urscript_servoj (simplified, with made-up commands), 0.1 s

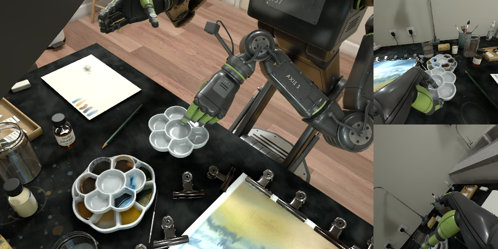R joints 14 37 -15 138 0 -55 125, 502 -181 261, 72 70 -6, 70 -72 5, 96, tips 15 -12 123, 21 106 124, 4 106 125, -13 107 122, -28 104 102. L joints 40 16 -51 118 4 -95 89, 493 7 90, 28 -42 -86, -91 -40 -10, 14, tips 16 -26 124, 16 -65 126, 6 -45 62, -10 -43 56, -22 -42 51. Torso joints 377. Camera 866 361 597, -50 -48 -72, -71 70 4
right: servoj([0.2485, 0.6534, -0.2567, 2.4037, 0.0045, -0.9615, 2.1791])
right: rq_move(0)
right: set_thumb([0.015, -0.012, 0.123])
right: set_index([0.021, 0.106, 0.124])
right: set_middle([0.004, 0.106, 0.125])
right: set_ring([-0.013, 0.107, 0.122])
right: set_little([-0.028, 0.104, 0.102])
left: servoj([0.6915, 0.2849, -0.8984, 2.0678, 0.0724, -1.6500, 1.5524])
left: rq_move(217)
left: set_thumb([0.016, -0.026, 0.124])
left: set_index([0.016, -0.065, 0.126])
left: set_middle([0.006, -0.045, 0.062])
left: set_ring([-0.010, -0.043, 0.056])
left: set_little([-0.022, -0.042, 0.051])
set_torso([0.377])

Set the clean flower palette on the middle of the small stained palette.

right: servoj([0.2490, 0.6536, -0.2571, 2.4026, 0.0047, -0.9608, 2.1790])
left: servoj([0.7010, 0.2800, -0.8924, 2.0355, 0.0751, -1.6252, 1.5440])
left: rq_move(254)
left: set_thumb([0.017, -0.046, 0.118])
left: set_index([0.019, -0.043, 0.117])
left: set_middle([0.006, -0.045, 0.063])
left: set_little([-0.021, -0.042, 0.051])
